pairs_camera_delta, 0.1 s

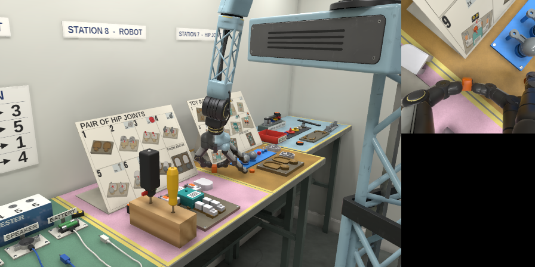R 58 134 1331, 1 82 57, 100 2 -4, 17, tips 0 -23 157, 30 122 159, 0 17 159, -30 119 162. Camera 510, 1 -96 -27

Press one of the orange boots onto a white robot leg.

grip=-16 thumb thumb_x=+0 thumb_y=+9 thumb_z=-4 index index_x=+0 index_y=-8 index_z=+6 middle middle_x=+0 middle_y=-15 middle_z=-8 ring ring_x=+0 ring_y=-7 ring_z=+5
